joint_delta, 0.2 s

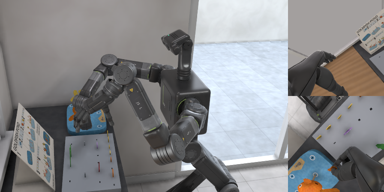R joints 99 25 -115 85 -89 89 142, 472 -225 117, 3 -85 -53, -14 52 -84, 0, tips 15 39 124, 17 53 125, 6 45 63, -11 42 56, -22 41 51. L joints 99 55 -38 90 72 -115 23, 455 381 482, 0 0 -100, -100 0 0, 96, tips 15 12 123, 21 -106 124, 4 -106 125, -13 -107 122, -28 -104 102. Torso joints 301. Base. Camera 500 1346 1089, -20 -87 -46, -98 20 3

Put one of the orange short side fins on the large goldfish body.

R504517467477455509556501t502509497i502490496m500499501r500500500l500500500 B500500500
